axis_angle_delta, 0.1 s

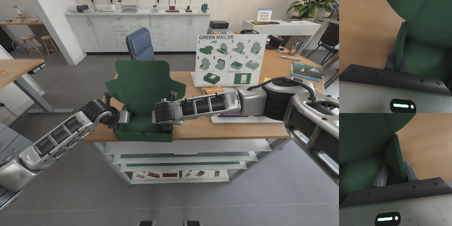R 476 6 892, 54 -3 -84, -5 -100 0, 44. L 486 214 884, 53 -2 -85, -5 -100 0, 9. Base. Head 0 47. Camera 119 0 1327, 68 0 -73, 0 -100 0

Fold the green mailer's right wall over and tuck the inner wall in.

right position: 0.2 -0.7 -0.1; rotation: 0.00 0.00 1.00 0.5; gripper: 3.4
left position: 0.0 0.0 -0.2; rotation: -0.26 -0.92 -0.30 0.9; gripper: 0.0
base: 0.0 0.0 0.0
head: 0.0 -0.1
